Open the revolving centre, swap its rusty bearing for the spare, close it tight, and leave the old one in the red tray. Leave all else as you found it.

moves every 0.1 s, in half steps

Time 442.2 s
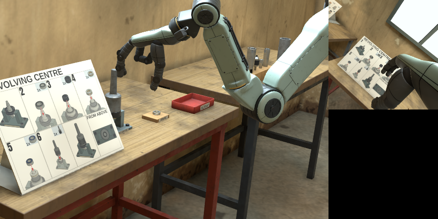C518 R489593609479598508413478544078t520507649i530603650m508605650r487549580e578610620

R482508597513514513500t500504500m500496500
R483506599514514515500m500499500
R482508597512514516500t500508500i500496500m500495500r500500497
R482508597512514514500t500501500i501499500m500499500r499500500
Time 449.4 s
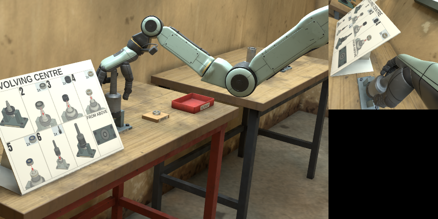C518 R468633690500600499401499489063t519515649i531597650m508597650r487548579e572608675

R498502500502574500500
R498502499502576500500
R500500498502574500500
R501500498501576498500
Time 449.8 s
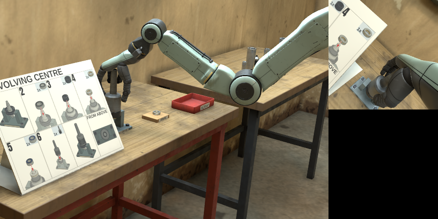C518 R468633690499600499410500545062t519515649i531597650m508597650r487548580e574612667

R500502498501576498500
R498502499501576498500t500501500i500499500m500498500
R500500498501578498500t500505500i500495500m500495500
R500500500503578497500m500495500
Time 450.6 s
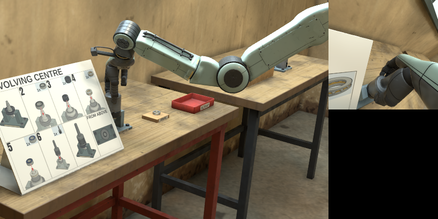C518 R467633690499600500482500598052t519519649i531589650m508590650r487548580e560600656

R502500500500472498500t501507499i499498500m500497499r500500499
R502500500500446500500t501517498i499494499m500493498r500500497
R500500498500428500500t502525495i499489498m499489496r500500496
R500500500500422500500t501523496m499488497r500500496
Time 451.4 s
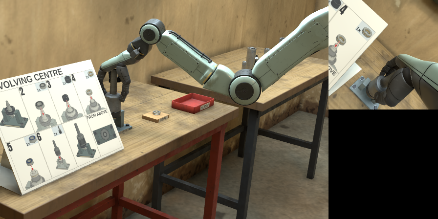C518 R468633690501600501406500535048t519521649i531588650m508589650r487548572e573612666

R500500500498424500500
R500500500498426500500i498488498r500501497
R500498500498426500500
R500500500498424500500
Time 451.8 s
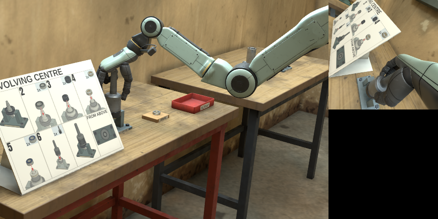C518 R467633690500600501401500485048t519521649i531588650m508588650r487549569e572609674

R500500500498424500500r500501498
R500500502498424499500
R500500502498430499500
R500498500498442499500m500488496r500502499
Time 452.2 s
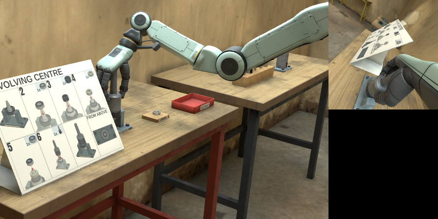C518 R467633690500600500428500431048t520521649i531588650m508588650r487550567e564597683

R502498500500450500500
R500500500500454500500
R500500502500454498500t500518497i499491499m500491498
R500500502500460498500t500506499i500497499m500497499
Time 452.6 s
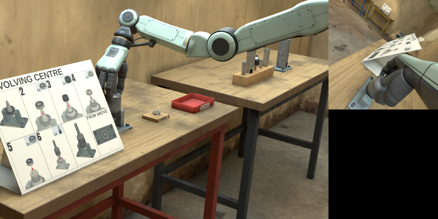C518 R467633690500600500457500410048t520521649i531589650m508588650r487552567e556583687

R500500502500470500500t500499500i500500499m500500501r500499500
R500500502500496500500i500501500m500501500
R500500500500522500500t499499500
R502500500500536500500i499500500m500501499
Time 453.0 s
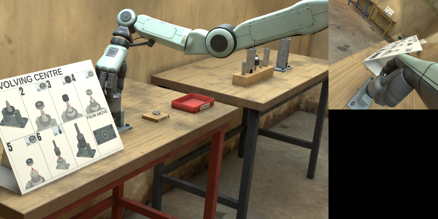C518 R467633690500600500455500411052t520519649i531591650m508590650r487551567e555581687

R502500500500544500500t500497500i499502500m500503500
R500500500500548500500t500494500i500507500m500508500r500499504
R500500500500548500500t500495500i500508500m500506500r500497507
R500500500500554500500t500499500i500504500r500497508
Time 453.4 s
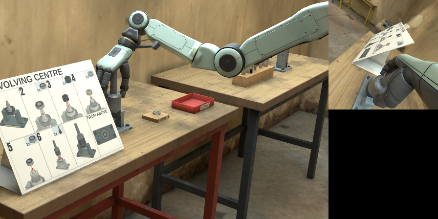C518 R467633690500600500426500433064t520514649i531597650m508597650r487549572e563595684

R502500500500566500500r500499507
R501502498500574500500i500499500r500500506
R500500498500576500500
R500500498500576500500
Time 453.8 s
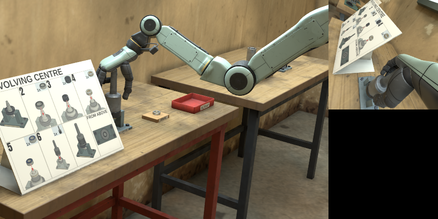C518 R468633690500600499403500476063t520515649i531597650m508597650r487548579e571607676

R500500498502574500500r500500501
R500502500502574500500
R500500500502574500500
R500500498502576500500
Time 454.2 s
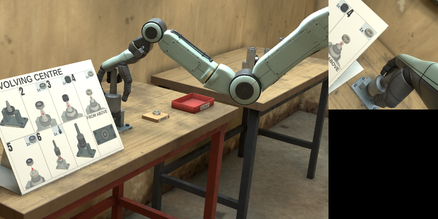C518 R468633690499600499408500539063t520515649i531597650m508597650r487548580e574612668

R500502498502576500500
R498502499501576498500
R498500499501578498500t500504500i500497500m500496500
R500498498503578497500t500505500i500495500m500495500
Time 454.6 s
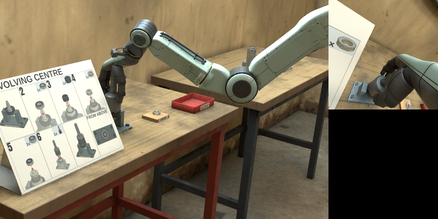C518 R467633690499600499440500580061t520516649i531596650m508597650r487548580e569609660

R500500498503576497500i500495500m500495500
R500500498501562498500t499504500i500495500m500494500
R500500500501542498500t500499500i500495500m500494500
R500498500501522498500i500495500m500494500
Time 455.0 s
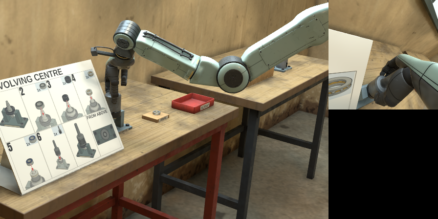C518 R467633690499600500484500599052t519519649i531590650m508590651r487548580e560600656

Rt501502500i500499500m500498499
Rt501512499i499496499m500495498r500500498
R501500498t501520497i499492499m499491497r500500496
R502500500500500500500t502524496i499489498m499488496
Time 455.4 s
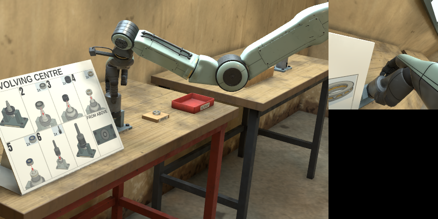C518 R467633690500600500485500599049t519521649i531589650m508590650r487548577e559599656

Rt502522496m499487496r500500496
R500500500500496500500t502523495i499487497m500486496r500500497
R500500500500482500500r500500497
R500500500500464500500i499488498r500501497
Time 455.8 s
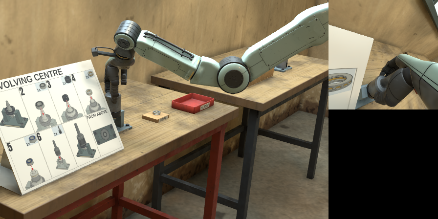C518 R467633690500600500476500597048t520521648i531588650m508589650r487548573e561600656

R500500500500444500500
R500500500500428500500t501523496r500501497
R500500500500424500500
R500500500500424500500r500501497
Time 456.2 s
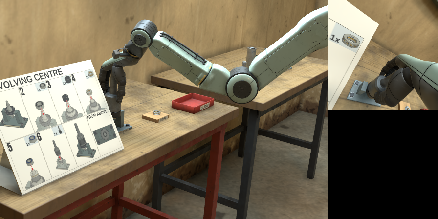C518 R467633690500600501430500571048t520521649i531588650m508588650r487550570e569609660

R500500500498424500500
R502500500498426500500
R502500500498426500500t500524495r499502499
R500500500498424500500
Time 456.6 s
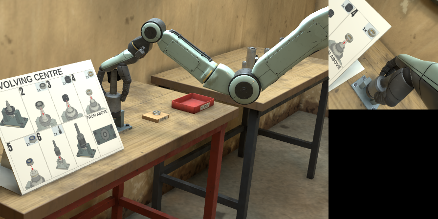C518 R467633690500600501402500521048t520521649i531588650m508588650r486551567e573612668

R500500500498424500500
R500500502498426500500
R500500502498424500500
R500500502498424500500
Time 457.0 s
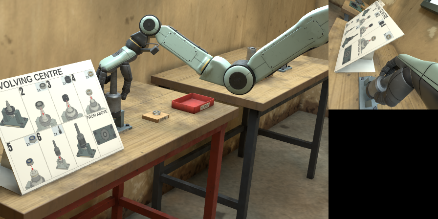C518 R467633690500600501407500464048t520521649i531588650m508588650r486552567e571607676

R500500502498424499500
R500500502498430499500
R500500502498442499500
R500500502500450500500
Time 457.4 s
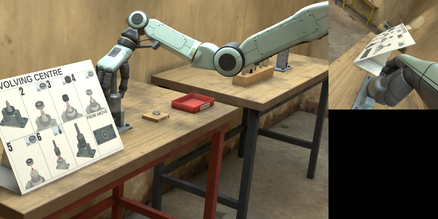C518 R468633690500600500435500424048t520521649i531588650m508588650r486552567e562594684

R499500502500452500500
R499500502500454498500t499518497i499491499m500491498
R499500502500460498500t499506499i500497499m500497499
R499500502500470498500t499500500i500501500m500501500
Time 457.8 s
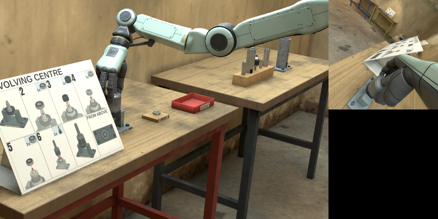C518 R467633690499600500460500408049t521521649i531588650m509589650r486552567e554580687

R500500502500496498500t499499500
R500500500500522500500t499499500
R500502500500538500500i499500500m500501500
R502500500500544498500t500497500i500502500m500503500
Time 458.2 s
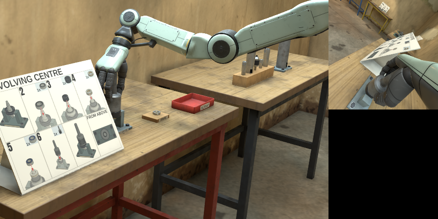C518 R467633690499600500447500415053t520519649i531591650m509591650r486552567e557585687

R502500500500546498500t500494500i499507500m500507500r500498503
R502500500500548500500t500495500i500508500r501497507
R500502500500554500500t500498500i500505500r501497508
R500502500500566500500t500501500i500501500r501498508
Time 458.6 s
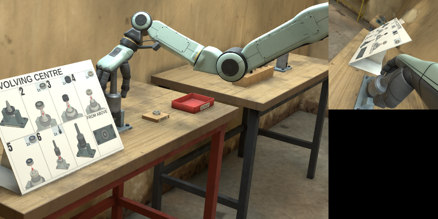C518 R467633691500600500418500443064t519514649i531598650m509597650r487549575e565598682

R500500498500574500500i500499500
R501500498500576500500r500500504
R502500500500576500500
R500502498502574500500
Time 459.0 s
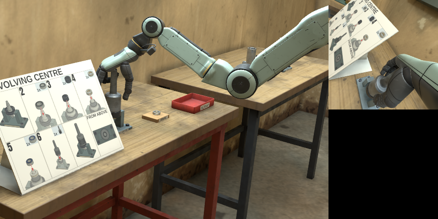C518 R468633690500600499400500498063t520515649i531597650m509597650r487548579e572609674

R498502499502574500500
R500500500502574500500
R500500500502576500500
R500502498501576498500
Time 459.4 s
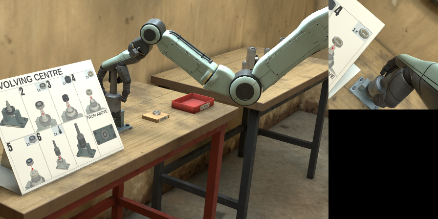C518 R468633690499600499415500552063t520515649i531597650m509597650r487549580e573612666

R500502498501578498500
R498500499501578498500t500504500i500496500m500496500
R498500499503578497500t500505500i500495500m500495500
R500500498503576497500t500505500i500495500m500495500
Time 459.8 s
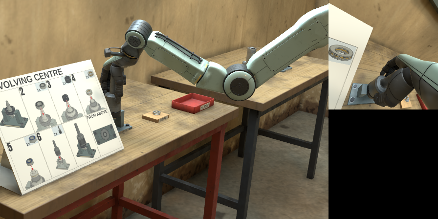C518 R467633690499600499459500591055t520519649i531593650m509593650r487549580e566606659

R501500498501562498500t500504500i500495500m500494500
R500498500501542498500t500499500i500495500m500494500
R500498500501512498500i500495500m500499500
R500500500500482498500t501507499i499497499m499497498r500500499
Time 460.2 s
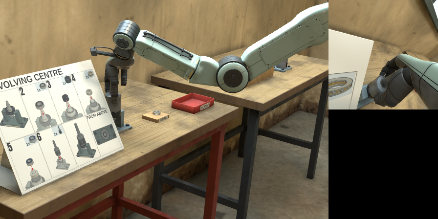C518 R467633690500600500480500598052t519518649i531589650m509590650r487549580e560600656

R502500500500454500500t501516498i499494499m499493498r500500497
R501500498500434500500t501524496i499490498m499489497r500500496
R502498500500424500500i499489498
R500500502500422500500t500523496i499487498m500487497r500500497
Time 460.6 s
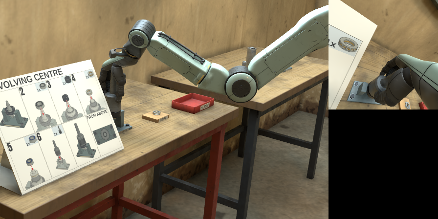C518 R467633690500600500435500576048t520522649i531589650m507589650r487549576e568608660

R500500502500420500500r500500497
R500500502498422500500r500500497
R500500502498422500500t500523495r500500497
R500500502499424502500r500501497
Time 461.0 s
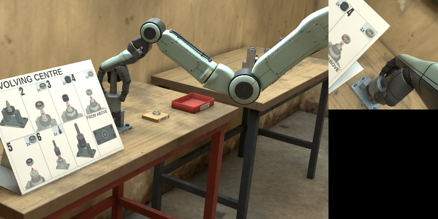C518 R467633690501600500404500527048t520521649i531588650m508589650r487549572e573612667

R500500502499424502500
R500500502498424500500r500501497
R500500502498424500500
R500500502498424500500
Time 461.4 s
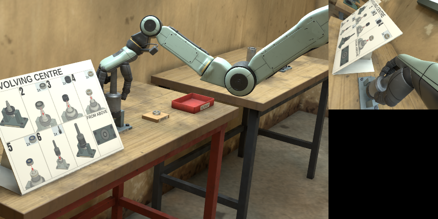C518 R468633690500600501405500470048t520521649i531588650m508589650r487550569e571608676

R500500502498422500500t499524495r499502499
R499500502500424498500
R499500502500436498500
R499498502498448500500
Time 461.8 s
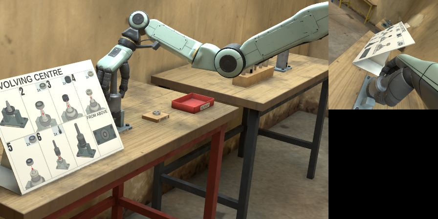C518 R468633690500600500432500426048t520521649i531588650m508588650r486552568e563595683

R499500502498454500500
R499500502500454500500t499523496i498489498m500489497
R499500502500456500500t499511499i499495499m500495499
R497500503500462500500t500499500i500499500m500499500
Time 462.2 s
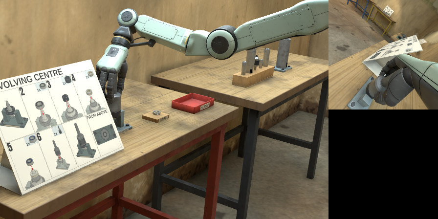C518 R468633690500600500460500408049t521521649i531588650m508589650r486552568e555582687

R499500502500484498500i500501500m500501500
R499500502500512498500
R499500502500532500500t499500500i500501500m500501500
R500500502500542500500t499499500i500501500m500502500
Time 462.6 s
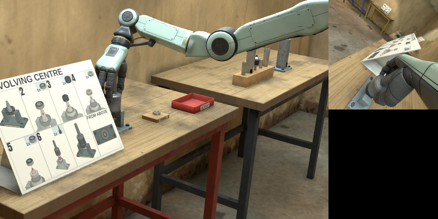C518 R467633690500600500450500413052t520519649i531590650m508590650r486552568e556583687

R502500500500546500500t499495500i500505500m500506500r500499501
R502500500500546500500t499494500i499508500m500506500r500498505
R502502500500548500500t499497500r500499506
R500502500500560500500i500502500r501499507
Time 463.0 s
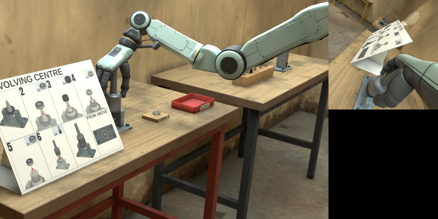C518 R467633691500600500421500438064t519514649i531598650m508596650r486550573e564597683

R500502498500572500500t500501500r501499506
R500500498500576500500r500498505
R500500498500576500500
R500500498502574500500r500500502
